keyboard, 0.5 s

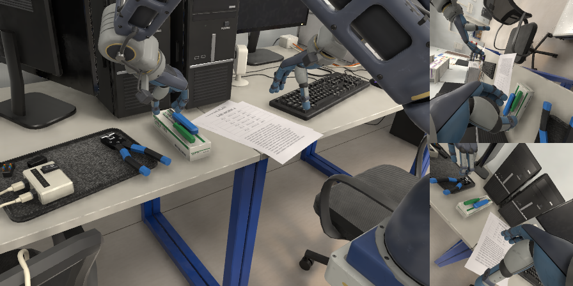R 184 323 757, 0 100 0, -57 0 82, 81, tips 13 -10 103, 18 89 104, 3 90 105, -11 90 102. L -80 347 714, -20 93 31, -84 0 -54, 31, tips 13 -17 105, 20 -62 106, 5 -61 106, -8 -34 55. Camera 1256, 3 51 86, 100 -6 0

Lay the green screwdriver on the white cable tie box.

L> a7 r5 s8
